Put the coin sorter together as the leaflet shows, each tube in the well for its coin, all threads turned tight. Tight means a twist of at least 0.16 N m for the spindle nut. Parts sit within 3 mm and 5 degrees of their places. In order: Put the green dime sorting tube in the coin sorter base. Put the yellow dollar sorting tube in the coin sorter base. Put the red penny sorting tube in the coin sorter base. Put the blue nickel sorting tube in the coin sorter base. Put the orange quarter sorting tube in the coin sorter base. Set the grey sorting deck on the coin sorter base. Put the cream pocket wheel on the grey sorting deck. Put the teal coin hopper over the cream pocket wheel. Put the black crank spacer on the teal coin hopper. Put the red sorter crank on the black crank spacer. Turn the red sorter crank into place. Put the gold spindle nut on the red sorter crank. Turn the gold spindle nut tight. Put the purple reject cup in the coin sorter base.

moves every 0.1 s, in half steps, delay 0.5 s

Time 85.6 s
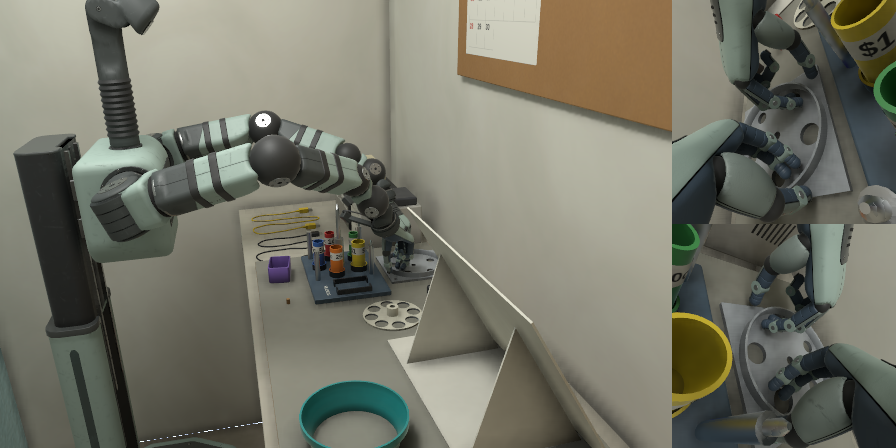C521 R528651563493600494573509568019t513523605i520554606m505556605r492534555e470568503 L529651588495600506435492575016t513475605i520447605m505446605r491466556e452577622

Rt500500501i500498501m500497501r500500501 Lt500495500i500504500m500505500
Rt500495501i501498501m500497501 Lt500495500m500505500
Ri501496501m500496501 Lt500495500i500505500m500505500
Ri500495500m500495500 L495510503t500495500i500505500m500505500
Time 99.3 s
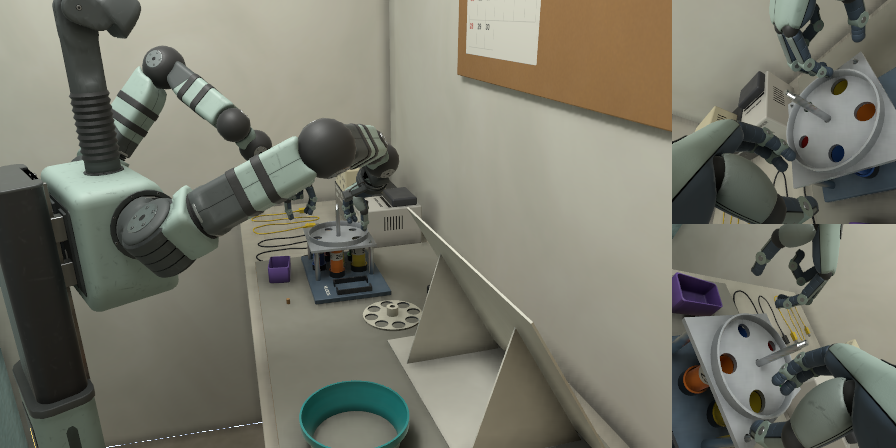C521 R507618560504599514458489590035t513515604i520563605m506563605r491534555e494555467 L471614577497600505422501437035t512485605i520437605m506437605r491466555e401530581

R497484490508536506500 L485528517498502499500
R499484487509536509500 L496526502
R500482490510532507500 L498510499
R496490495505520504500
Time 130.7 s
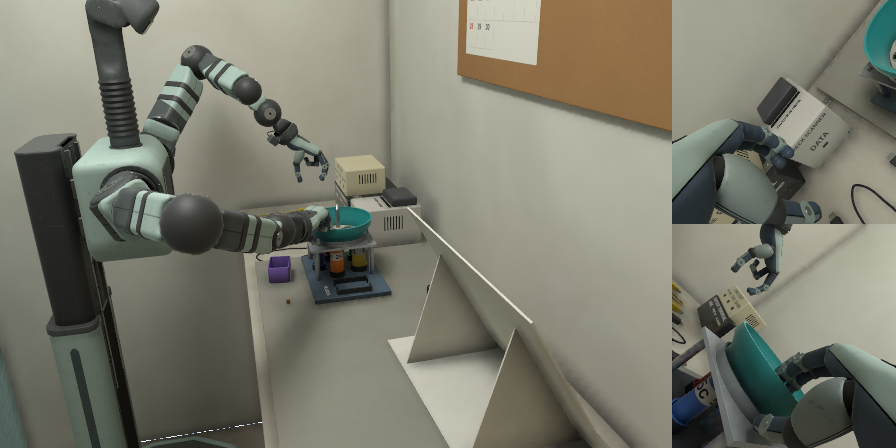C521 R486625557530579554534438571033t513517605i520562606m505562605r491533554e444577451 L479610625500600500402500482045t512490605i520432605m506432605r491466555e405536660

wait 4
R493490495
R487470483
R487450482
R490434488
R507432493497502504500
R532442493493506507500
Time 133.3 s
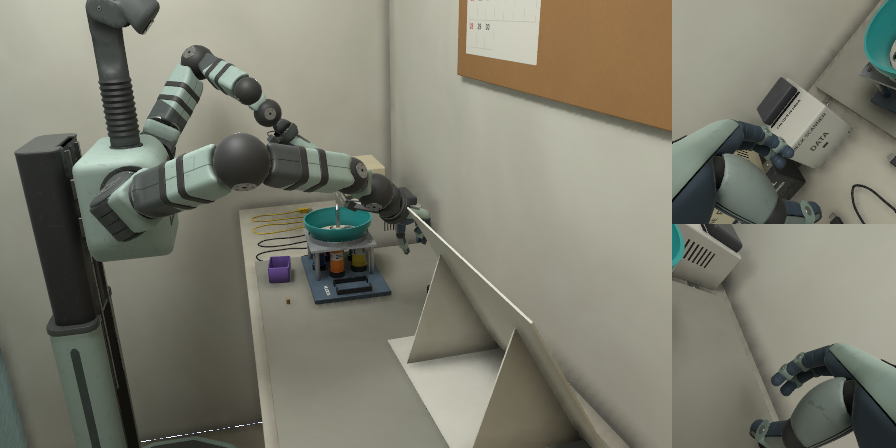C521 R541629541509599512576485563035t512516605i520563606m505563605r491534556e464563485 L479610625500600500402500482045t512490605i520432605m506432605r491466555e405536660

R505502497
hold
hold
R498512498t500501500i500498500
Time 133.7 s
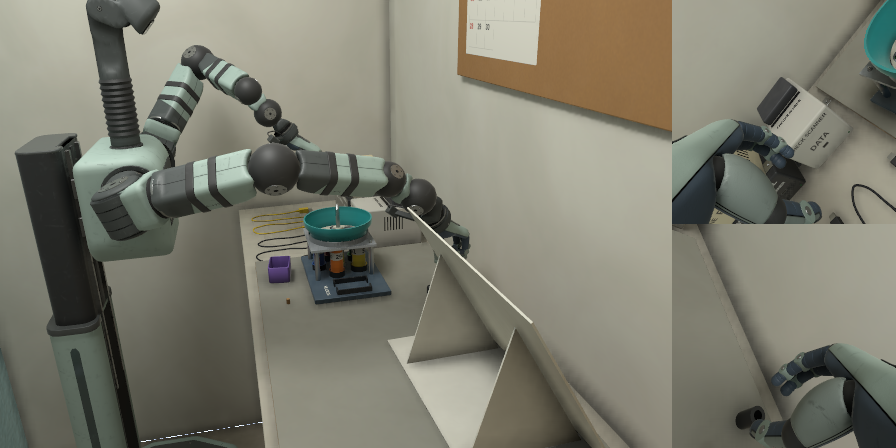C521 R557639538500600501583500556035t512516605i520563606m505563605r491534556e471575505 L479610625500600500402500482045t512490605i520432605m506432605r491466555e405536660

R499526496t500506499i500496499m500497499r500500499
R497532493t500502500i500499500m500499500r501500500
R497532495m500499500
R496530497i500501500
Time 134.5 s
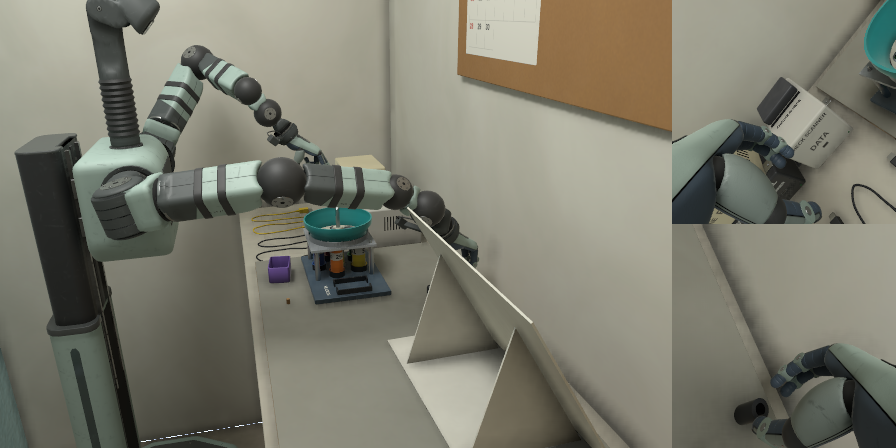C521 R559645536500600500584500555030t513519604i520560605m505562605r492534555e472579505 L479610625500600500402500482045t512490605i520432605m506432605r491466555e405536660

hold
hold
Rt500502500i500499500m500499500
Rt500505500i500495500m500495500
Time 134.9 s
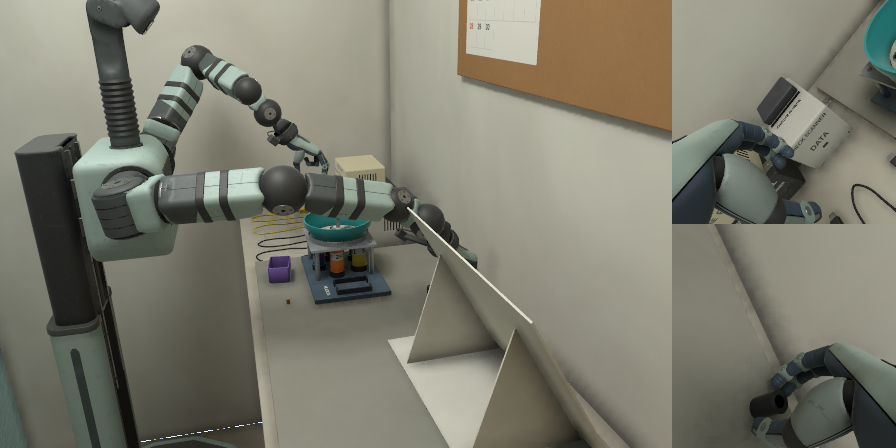C521 R559650536500600500584500555031t512518605i520561605m505562605r491534555e472582505 L479610625500600500402500482045t512490605i520432605m506432605r491466555e405536660

Rt500505500
Rt500505500i500495500m500495500
Rt500505500i500495500m500495500
Rt500504500i500495500m500495500
Rt500505500i500495500m500495500
Rt500500499i500500499m500495500
Rt500502499i500498499m500499500
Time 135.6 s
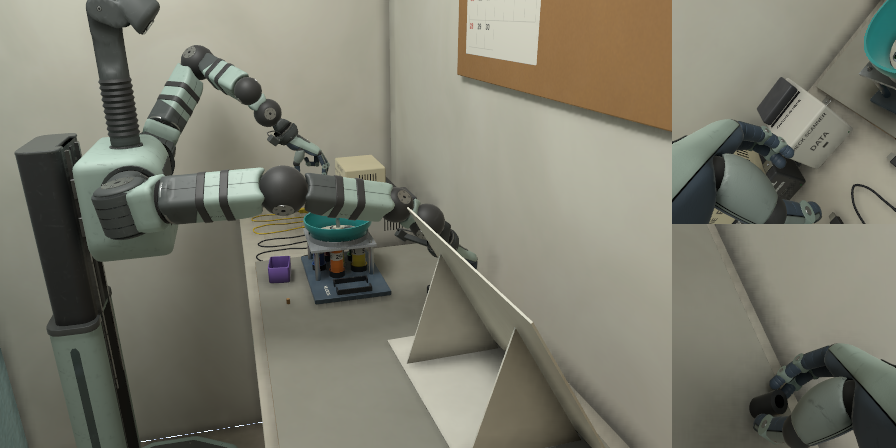C521 R559650536500600500584500555022t513522605i520557605m505557605r491534555e472582505 L479610625500600500402500482045t512490605i520432605m506432605r491466555e405536660

Rt501509498i499495499m500498499r500500499
Rt501515496i499493499m500496498r500500497
Ri499493498
R498496500i499492497m500495497
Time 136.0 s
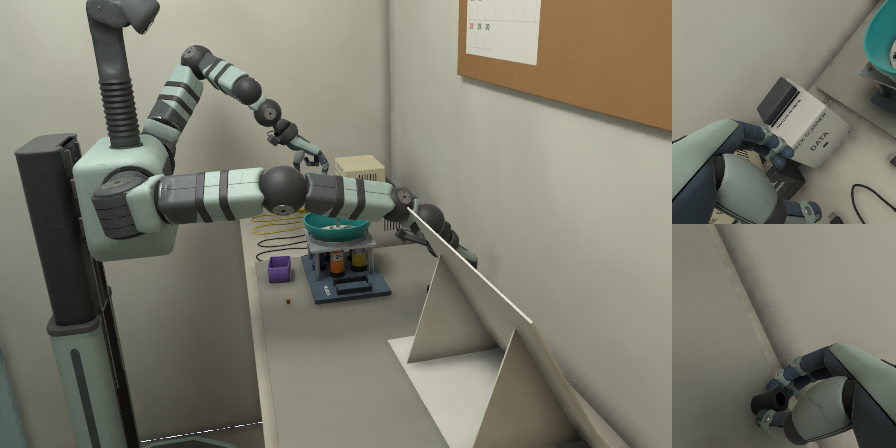C521 R559650536500600500584500555015t512525605i520553606m505552605r491534555e472582505 L479610625500600500402500482045t512490605i520432605m506432605r491466555e405536660

R493470507r500500498
R487442518i498492498r500500498
R472428536t502512496r500500498
R457426551m500496499r500500498
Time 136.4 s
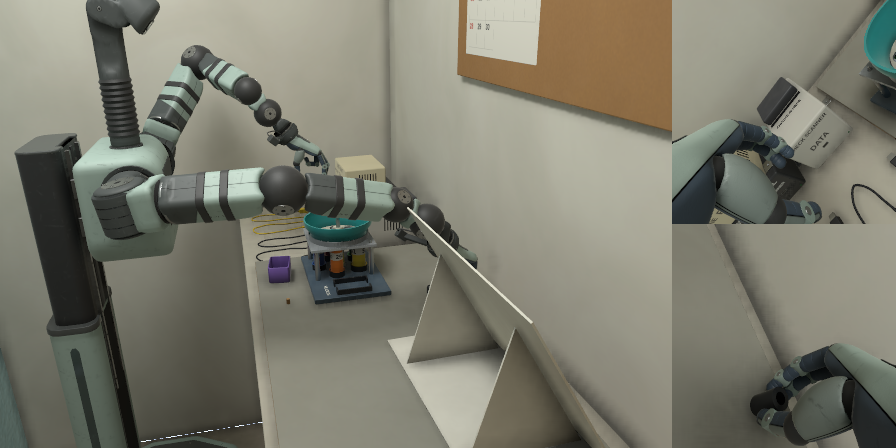C521 R559650536500600500584500555012t512527604i520552606m505551605r491534553e472582505 L479610625500600500402500482045t512490605i520432605m506432605r491466555e405536660

R447428558
R443430557t502513496r500501498
R436436554t502514496i498490497m499494498
R428440551t503516495i498490496m499493497r500501498
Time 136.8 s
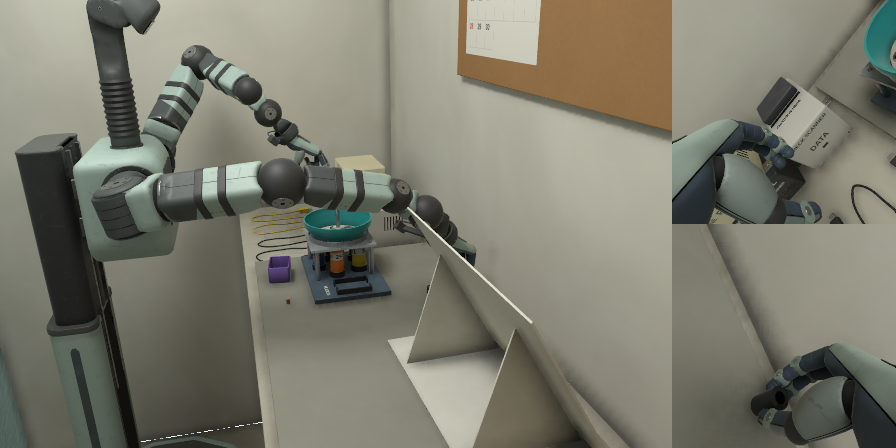C521 R556640541500600500584500555012t512527604i520552606m505551604r491534551e471573504 L479610625500600500402500482045t512490605i520432605m506432605r491466555e405536660

R421446545t502514496m499494498
R416452542t503516494m500494497r500501499
R410456537t502515495i499491497m500496498
R409458535t502516495i499490497m500495498
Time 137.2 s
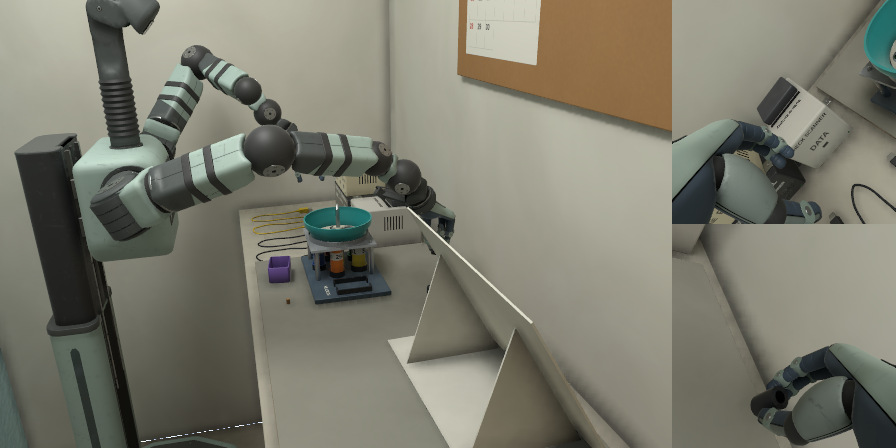C521 R546627552501600500584500555012t512527604i520552606m506551605r491534549e466558503 L479610625500600500402500482045t512490605i520432605m506432605r491466555e405536660

R409458535t502517494r500501500
R407458535t502514495i498490497m500496498
R409458535500500502500t502511497i498491497m500497499
R413462536
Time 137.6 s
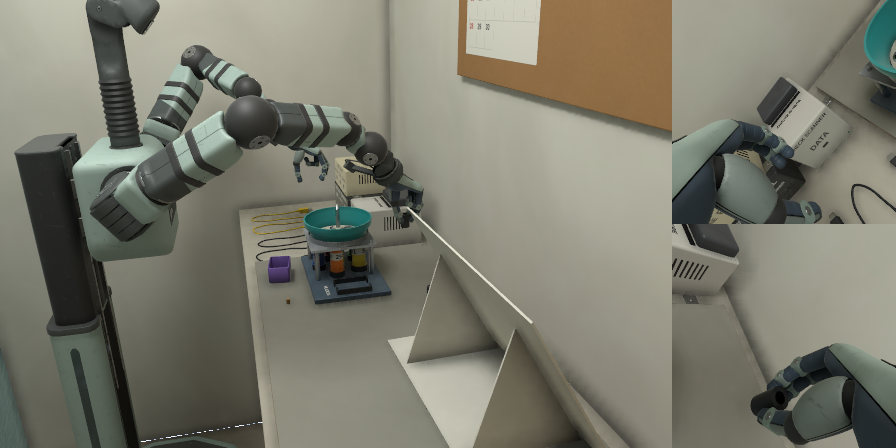C521 R529615561501600500584499555011t513527604i520552605m505550605r491535547e458545500 L479610625500600500402500482045t512490605i520432605m506432605r491466555e405536660

R430482527i498490497
R455502517
R479506506
Ri498491497
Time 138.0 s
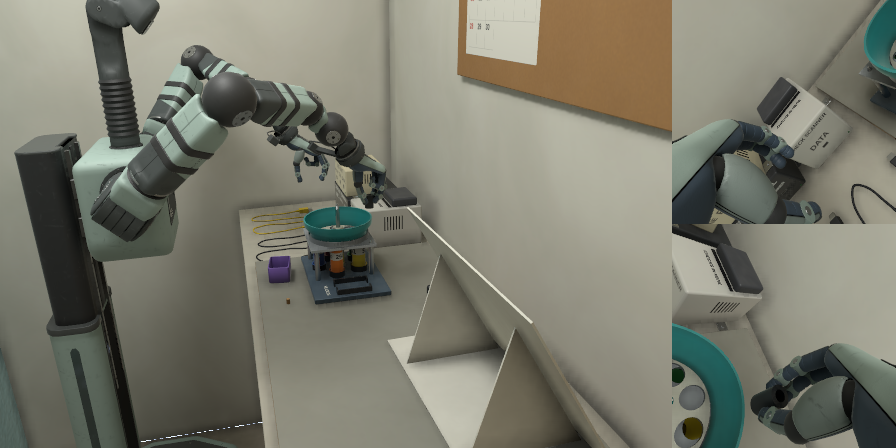C521 R509606569501600500584499555010t513528604i521553606m505549605r491536547e450536500 L479610625500600500402500482045t512490605i520432605m506432605r491466555e405536660

R498500500
hold
R498502498502500500500
R497506495504500499500
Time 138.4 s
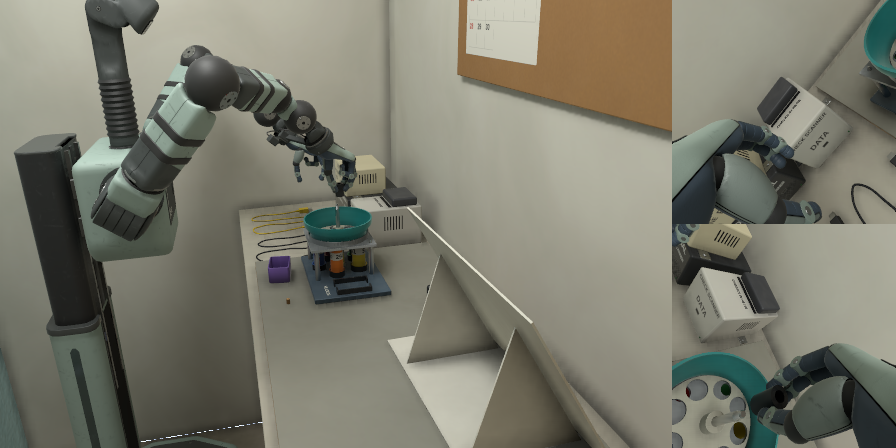C521 R496603574500600500584500554011t513527605i521552606m505549605r491536547e447532501 L479610625500600500402500482045t512490605i520432605m506432605r491466555e405536660

R495510491506500499500e510512479
R495512491506500499500
R495512491506500499500
R497510493504500499500
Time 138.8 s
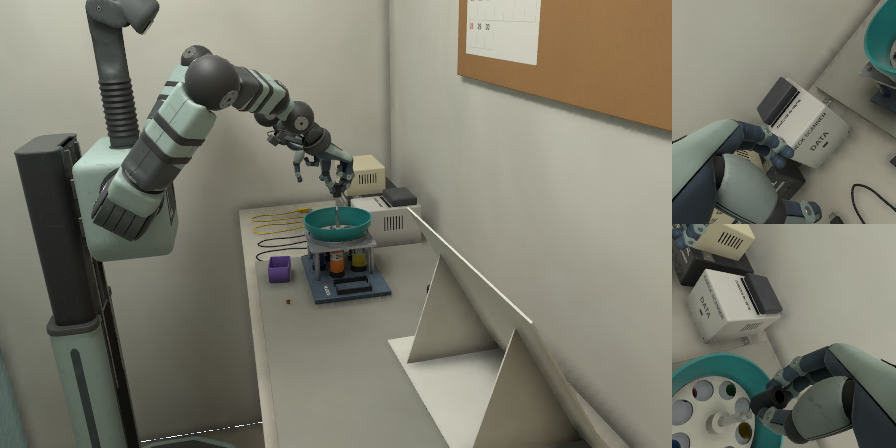C521 R496603574500600501584500554011t513527605i521552606m505549605r491536547e447532501 L479610626500600500402500482045t512490605i520432605m506432605r491466555e405536660

R498508498
R498512500
R498518500
hold
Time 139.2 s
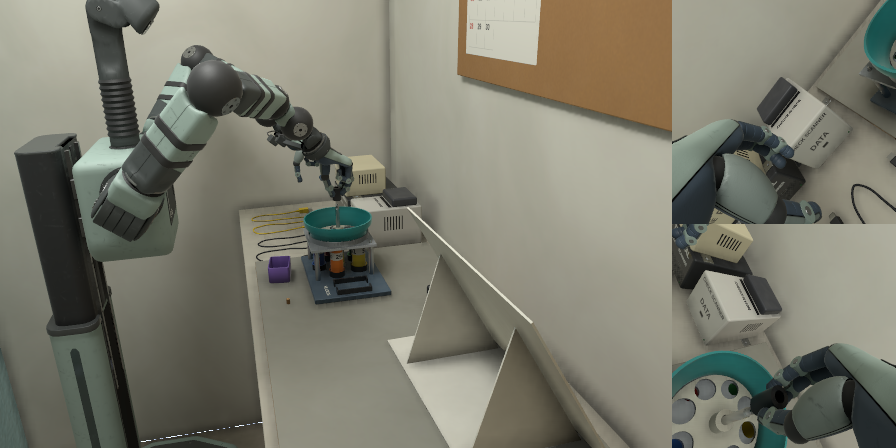C521 R496606573501600505584497554011t513527605i521552606m505549605r491536547e448535497 L479610625500600500402500482045t512490605i520432605m506432605r491466555e405536660

hold
hold
hold
hold
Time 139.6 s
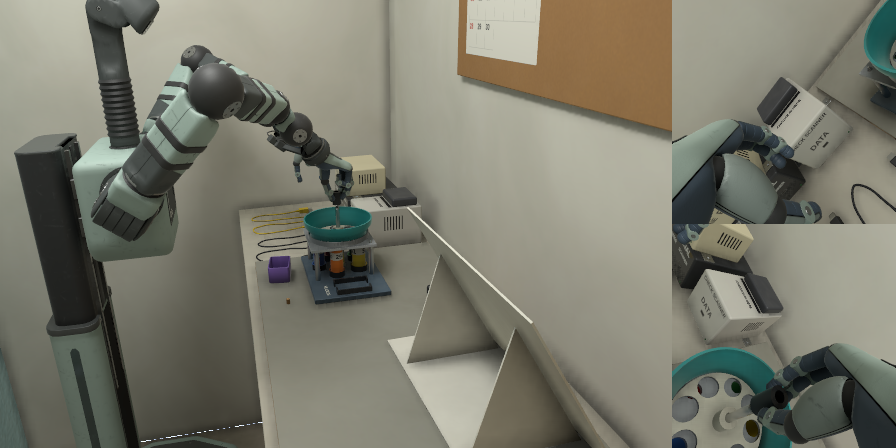C521 R496608573501600505584496554011t513527605i521552606m505549605r491536547e449536496 L479610625500600500402500482045t512490605i520432605m506432605r491466555e405536660

R498508500
R498514498
R498516498
R498516500
hold
R498504500
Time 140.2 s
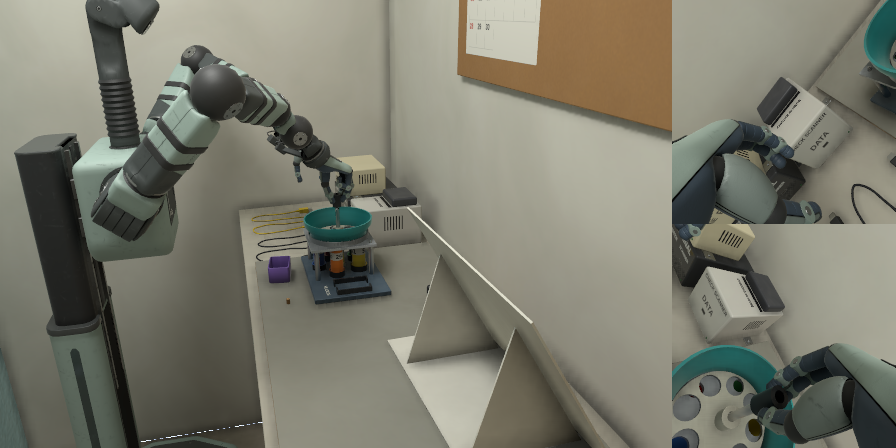C521 R496609573501600505584496554011t513527605i521552606m505549605r491536547e450536497 L479610625500600500402500482045t512490605i520432605m506432605r491466555e405536660

hold
hold
R498510498
R498522498
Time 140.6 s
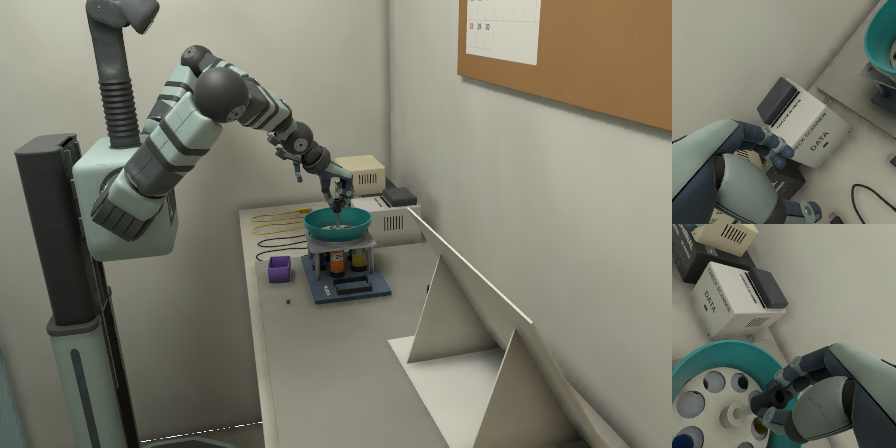C521 R496612573501600505584496554011t513527605i521552606m505549605r491536547e451537497 L479610625500600500402500482045t512490605i520432605m506432605r491466555e405536660

R498528500t501512496i498490496m501498499
R498530500
R498530500
R498528500
R498518500
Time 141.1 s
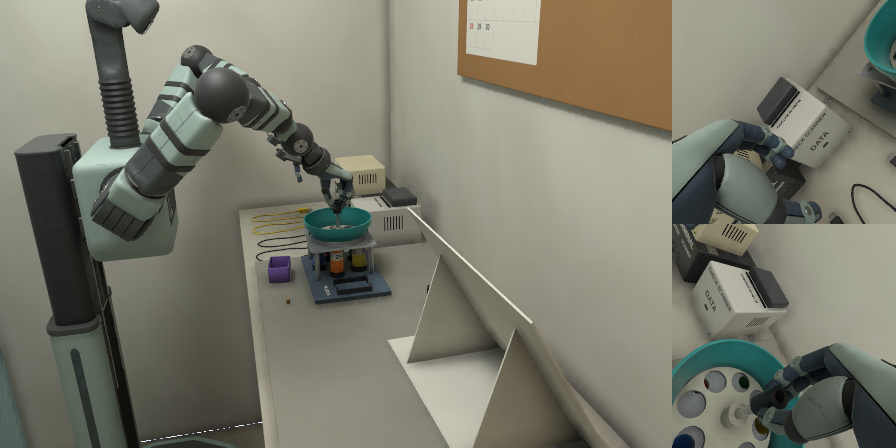C521 R496614572501600505584496554011t513527605i521552606m505549605r491536547e452538497 L479610625500600500402500482045t512490605i520432605m506432605r491466555e405536660

hold
hold
Rt502509497i498493498m500498499 L522496504
Rt501503499i499497499m500499499 L547494508
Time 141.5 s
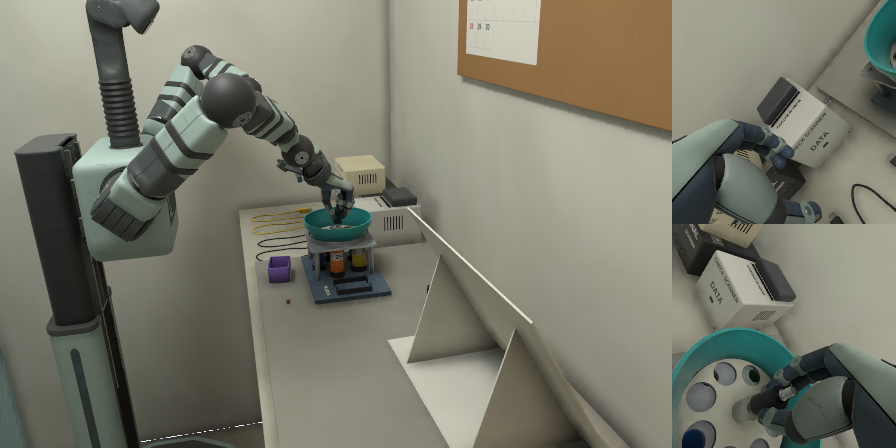C521 R496620572501600505584496554011t512527604i521552605m506550605r491536547e454540498 L479610625500600500402500482045t512490605i520432605m506432605r491466555e405536660

Rt500499500i500501500m500500499 L563492511500502500500
Rm500501500 L567492512
Rt500499500 L553500509
R498494500i500501500m500502501 L534512506
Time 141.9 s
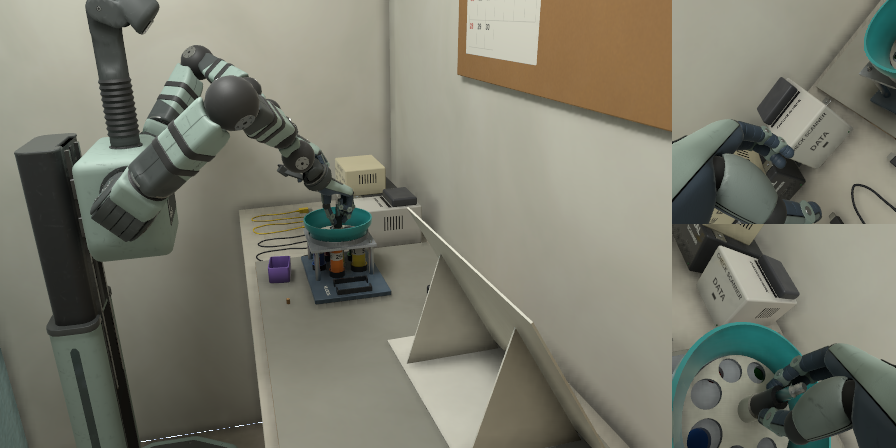C521 R496621573501600505584496554011t512527604i521552605m506550605r491536547e455541499 L479610626500600500402500482045t512490605i520432605m506432605r491466555e406536659

R496472499t500497500i500503500m500504501 L514510502
R498446500t500494500i500507500m500509501r500499502
R499430496t500491500i499509500m500511500r500499504
R504430489498502500500t501490500i499510500m500511500r500499504 L496500499
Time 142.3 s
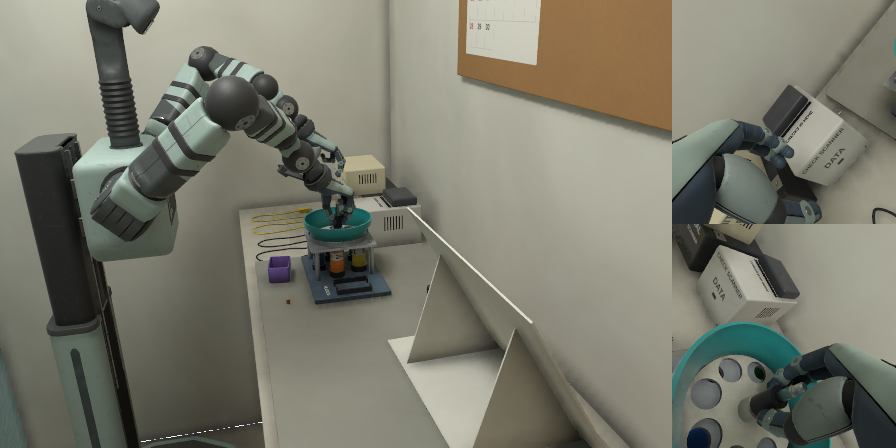C521 R496622573501600505584496554014t512526604i521554605m505550604r491536547e455541499 L493609628500600500402500483045t512490605i520432605m506432605r491466555e413538656

R525454470496506499500t501489500i499510500m500511500r500499505e487492483
R547484449494508499500r500499504
R560516435492510499500t500495500r500499503
R562536434492512497500r500499502
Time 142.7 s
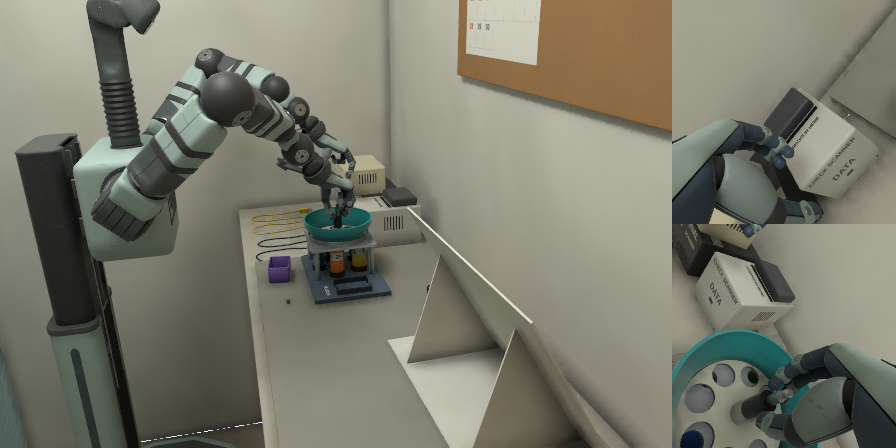C521 R496612572501600505584496554027t512520605i521560605m506559605r491536549e450537497 L496610629500600500402500483045t512490605i520432605m506432605r491466555e415538655

R560544433492512497500
R560546433492512497500
R562544434492512497500
R562544434492510499500
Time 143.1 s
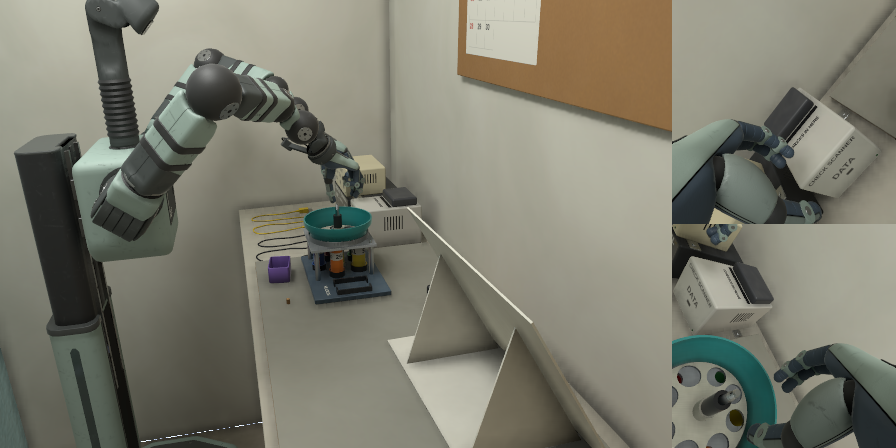C521 R503606565502600502586498551047t513510605i520570605m506569605r491534554e449537493 L496610629500600500402500483045t512490605i520432605m506432605r491466555e415539655

R562544434494510499500
R560544433492512497500
R560544433492512497500e525538496
R560544433492512497500
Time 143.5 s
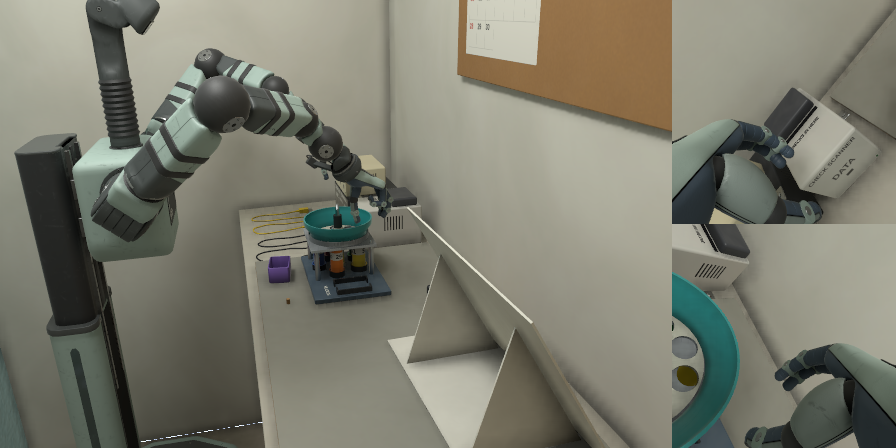C521 R517616550503600496590499543049t512509605i520570605m506570605r491533555e453542490 L496610629500600500402500483045t512490605i520432605m506432605r491466555e415539655

R563544432492512497500
R560544437492510497500
R545546449494508499500 L498500500
R530542467496506499500
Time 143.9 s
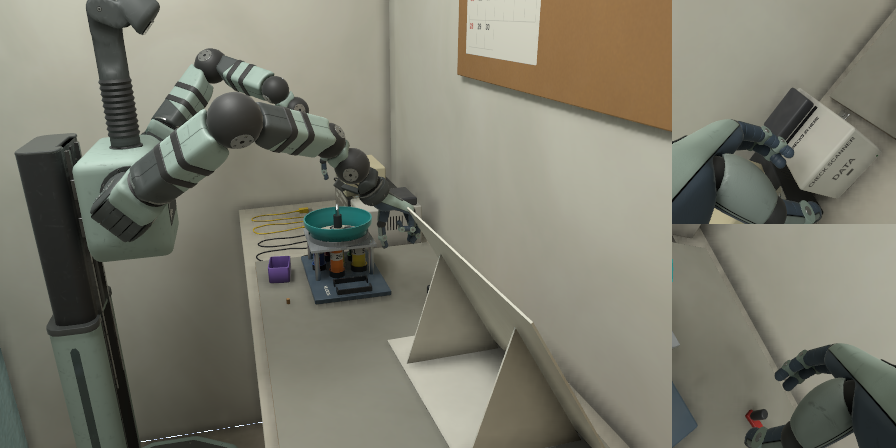C521 R532627534504599489594500534049t512509605i520570605m506570605r491533555e458549489 L496610629500600500402500483045t512490605i520432605m506432605r491466555e415538655

R515526482
hold
R496500499500500498500
hold
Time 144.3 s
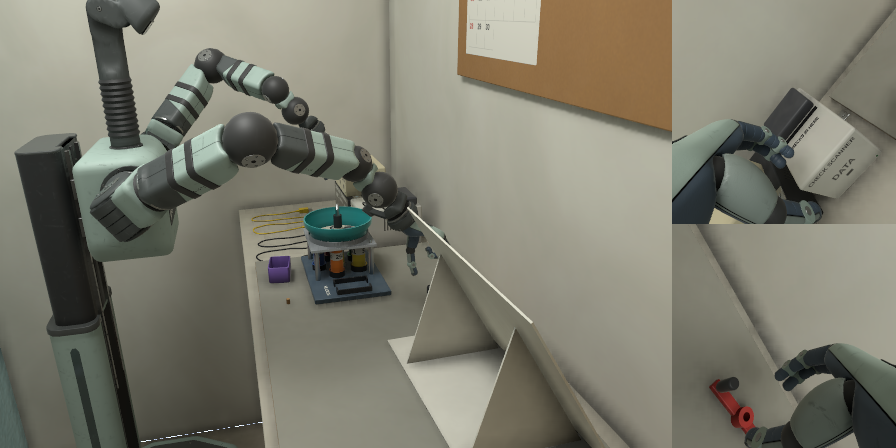C521 R544635521504599484596500528049t512509605i520570605m506570605r491533555e464558491 L496610629500600500402500483045t512490605i520432605m506432605r491466555e415538655

hold
R498516500t500502500i500499500m500498500
R498532502500502500500t500505500i500495500m500495500
R498540502t500509500i500492500m500492500
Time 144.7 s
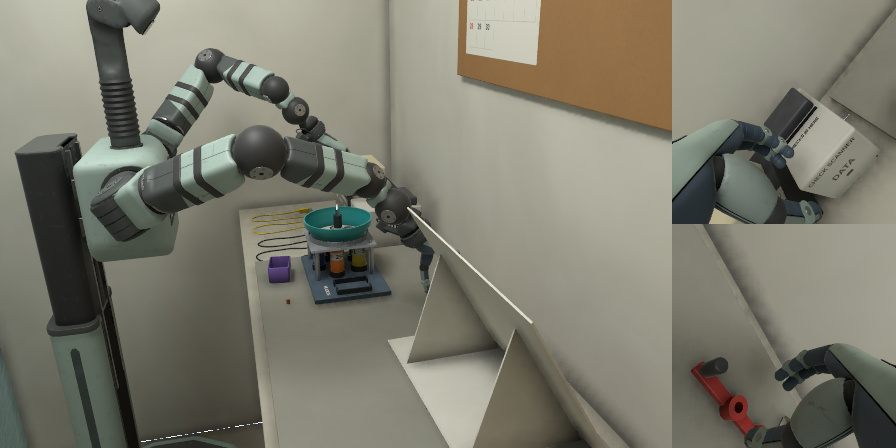C521 R547640518504599483597500526049t512509605i520570605m506570605r491533555e465560491 L496610629500600500402500483045t512490605i520432605m506432605r491466555e415538655

R498540502t500511500i500490500m500490500
R498538500t500511500i500489500m500489500
R498534500t500511500i500489500m500489500
R498522500t500503499i500497499m500499499
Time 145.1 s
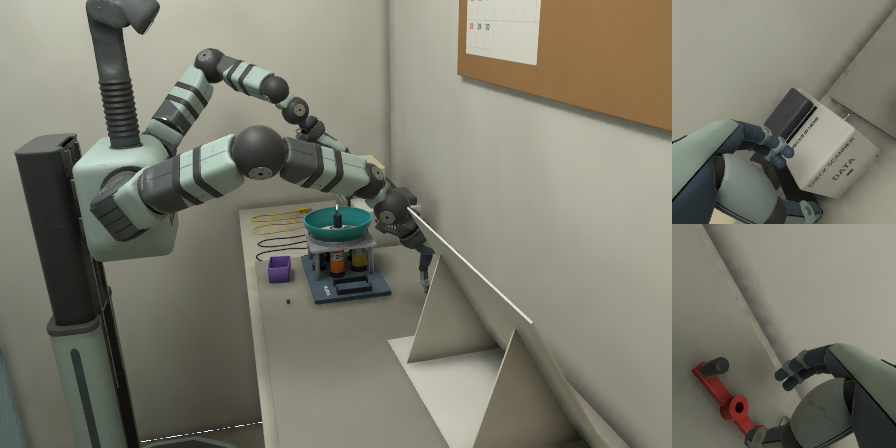C521 R547642518504599483597500526047t512509605i520570605m506569605r491533555e466562492 L496610629500600500402500483045t512490605i520432605m506432605r491466555e415538655

Rt501510497i499496498m499497498r500501499
Rt503522491i499491496m499492495r500500497
Rt504529487i498486495m499487494
Rt504526488i498485495r500500498
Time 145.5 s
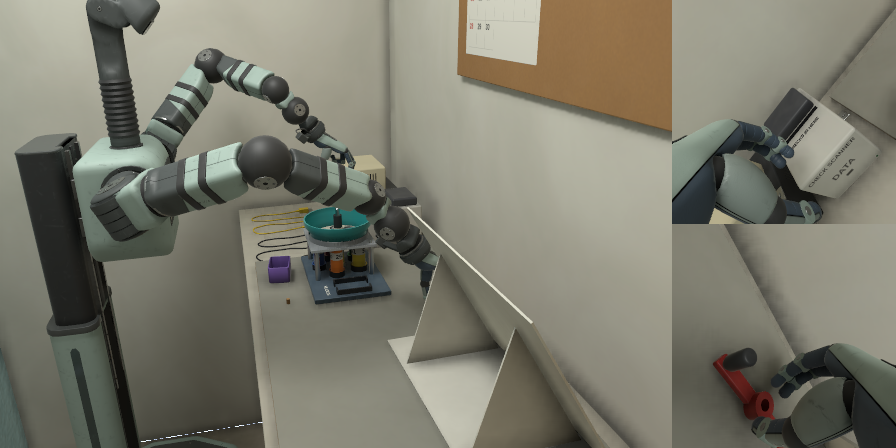C521 R547651518504599483597500525023t512521605i520557606m506556605r491533555e467567492 L496610629500600500402500483045t512490605i520432605m506432605r491466555e415538655

Rt504527487i498482494m500486494r500500498
Rr500500498
R498496500r500500498
R498472500t503527487r500500498
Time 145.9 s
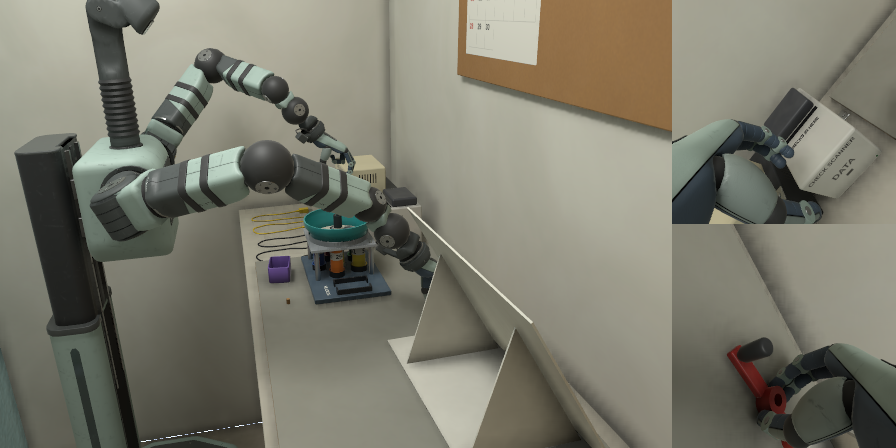C521 R547653518504599483597500525015t512527603i520555605m505553604r491534553e468567492 L496610629500600500402500483045t512490605i520432605m506432605r491466555e415538655

R498444500
R495426503r500501498
R488422508e483460495
R475424526500498500500e481458495
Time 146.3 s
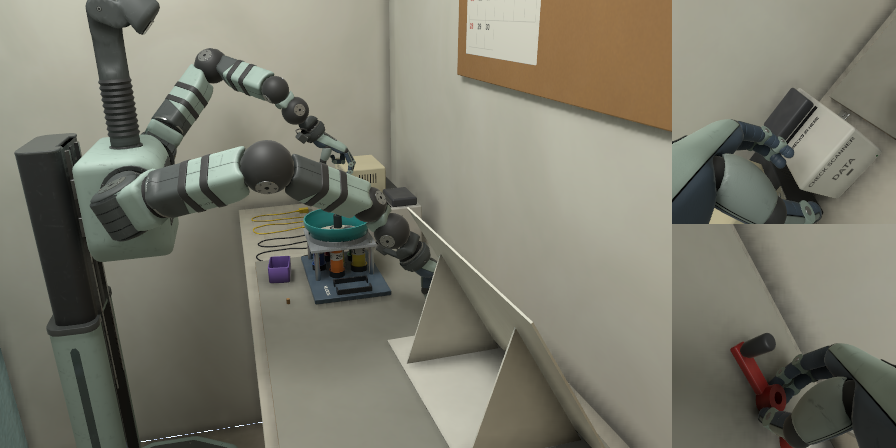C521 R547652518504599483597500525014t513527603i521555605m505552604r491534551e468567492 L496610629500600500402500483045t512490605i520432605m506432605r491466555e415538655

R461430540500496500500 Le503506507
R446440556500494500500r500501499
R436450568500492500500
R433454572500492500500
